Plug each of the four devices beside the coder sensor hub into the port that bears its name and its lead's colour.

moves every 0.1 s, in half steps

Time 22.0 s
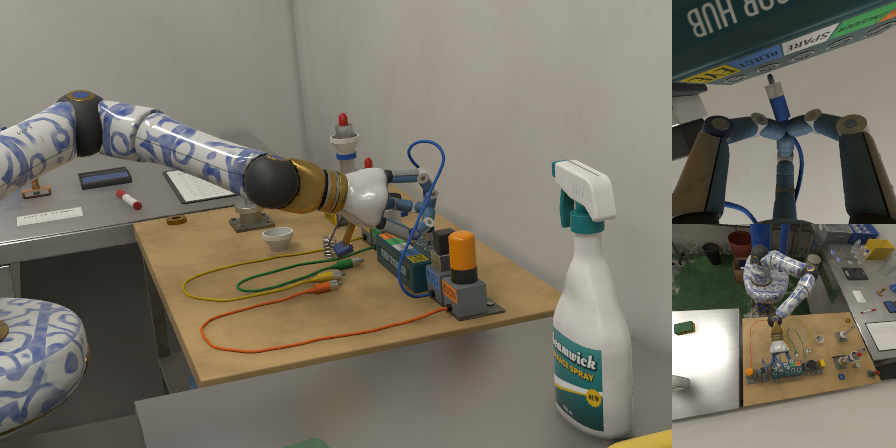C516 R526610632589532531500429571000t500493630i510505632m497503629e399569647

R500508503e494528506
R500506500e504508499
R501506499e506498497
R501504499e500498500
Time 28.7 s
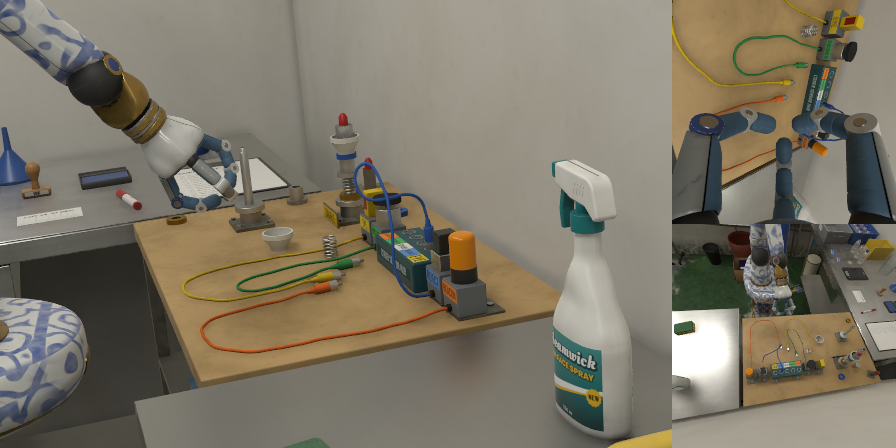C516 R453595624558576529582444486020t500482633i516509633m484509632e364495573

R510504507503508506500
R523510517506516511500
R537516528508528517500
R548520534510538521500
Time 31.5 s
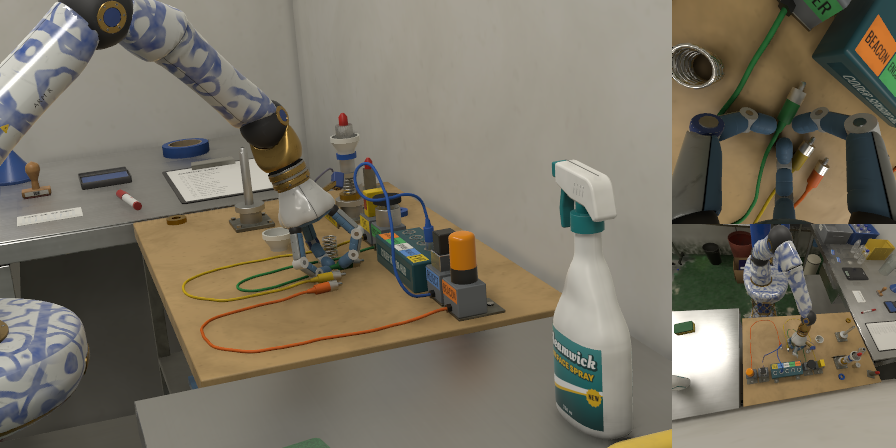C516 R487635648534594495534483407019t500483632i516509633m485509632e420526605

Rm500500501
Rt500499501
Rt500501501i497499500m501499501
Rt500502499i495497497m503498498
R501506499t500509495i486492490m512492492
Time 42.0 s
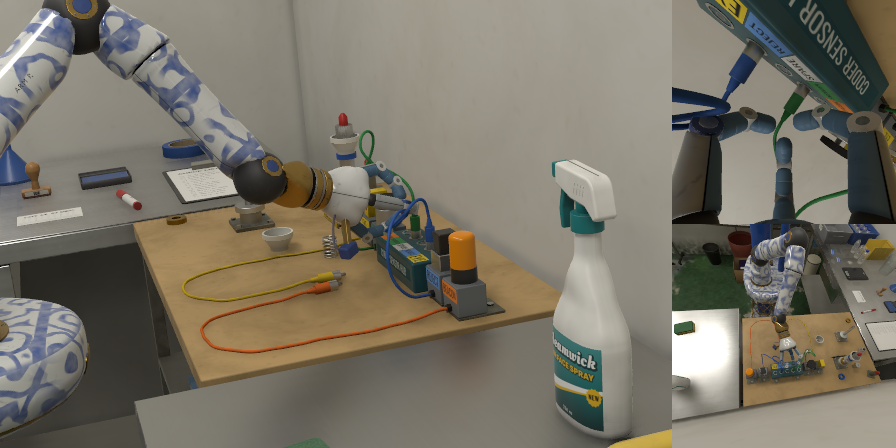C516 R514611645580538547446511583021t500482632i518508633m484509632e410529621

R428468459467486499500e445438479
R424468457456478498500i498501499e439434470
R427472460449472500500e442436459
R436478462446466500500i499500500
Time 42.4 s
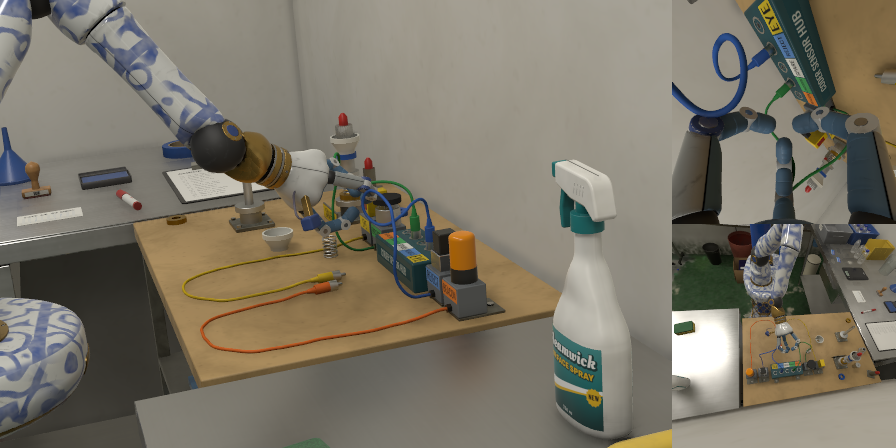C516 R498605636572552545433537564020t500482633i516509632m484509632e397515615

R444484466446462500500
R449488472446460500500
R455492477448456501500
R459496479450452501500
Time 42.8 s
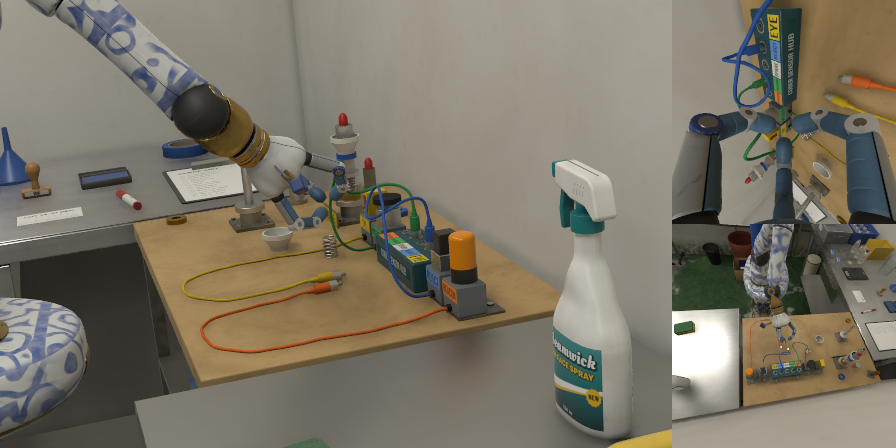C516 R487603630559569542420555522020t500482633i516509633m484509632e390506603

R466500477452450503500e486484475
R470506482455448503500
R473512484456448504500
R476518484460444506500
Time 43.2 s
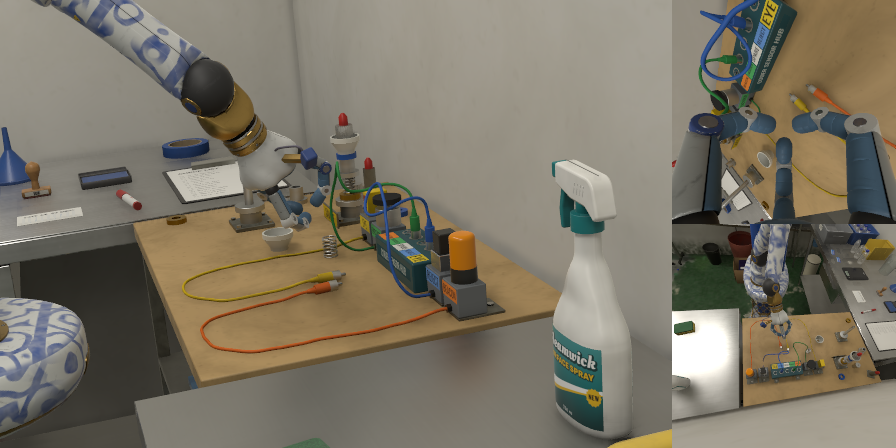C516 R480605626542583536420553472020t500482633i516509633m484509632e388504600

R479526487463442506500
R486538491467444507500
R493548493473448507500
R501556496480460506500
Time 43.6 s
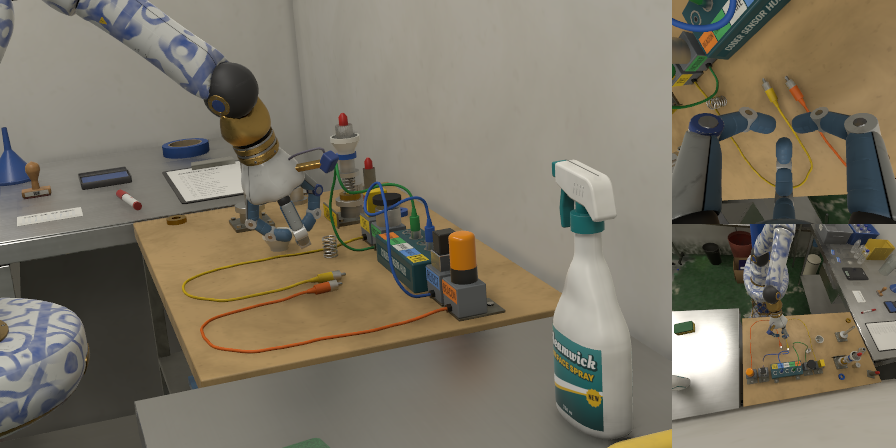C516 R477615624525592529438538432020t500482633i516509633m484509632e394508605

R507558499487472504500
R507548501494486503500
R506534503499494501500
R503516500
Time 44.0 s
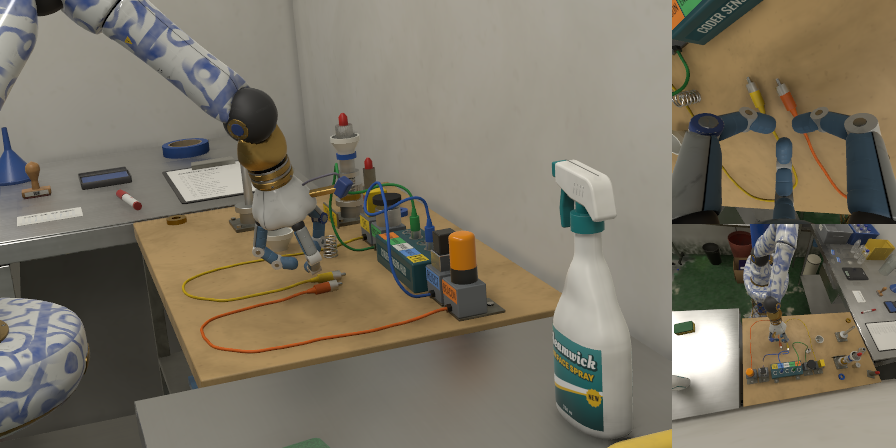C516 R478624624520594528444534424020t500482633i516509633m484509632e401514609

R501504499
hold
hold
R499516504
R499532504
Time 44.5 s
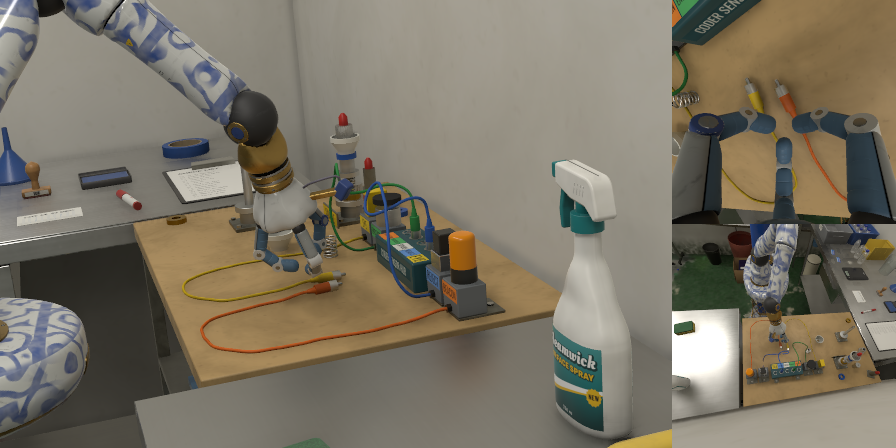C516 R478626625520594528444534424020t500482633i516509633m484509632e402515610

R499538504499500499500e514518514
R499534501e513516513
R497528500e513512507
R500520497e511510503
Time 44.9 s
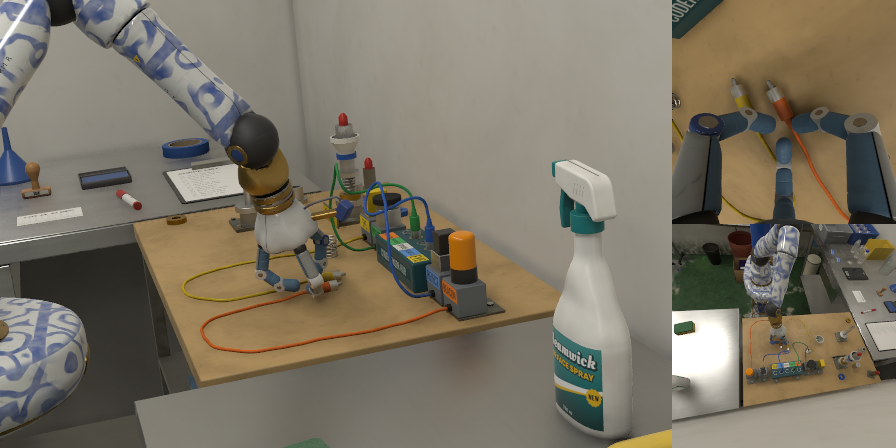C516 R478633625520594527444534424020t500482633i516509633m484509632e405518612

R500514500
R499508501
Rm500500501
hold
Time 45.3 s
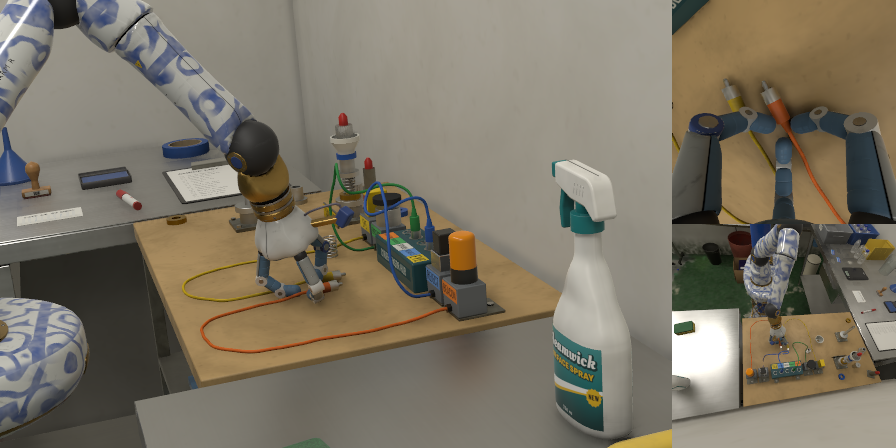C516 R478635625521594527444534424019t500482633i516508632m485508631e406519612

R501504501t500503500i498500501m501500501
Rt500502499i497500499m502500500
Rt500507496i490496495m509495495
Rt500513491i483492487m516491488
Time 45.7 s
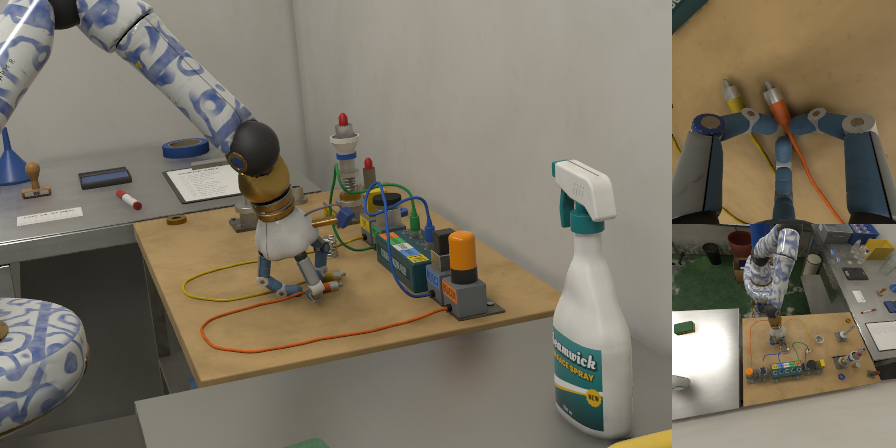C516 R478635625521594527444534424013t500485632i513507631m488507630e406520612

Rt500515490i482490485m518490486
Rt500510494i485492489m513494491
Rt500506497i488494493m508497496
R500500500t500511494i482490487m513493490
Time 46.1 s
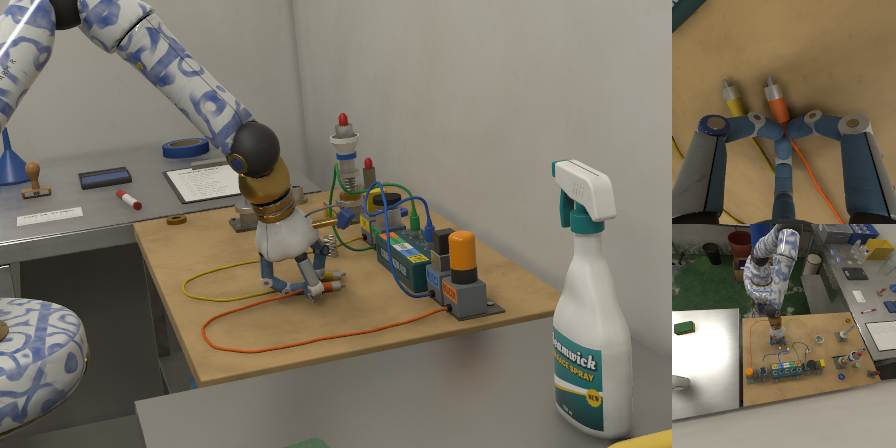C516 R478635625521594527444534424002t500491629i510505629m494503627e407520612

Rt500512492i481489485m515492488
Rt500513491i480489483m516492486
Rt500514490i479488482m516491485
Rt500514491
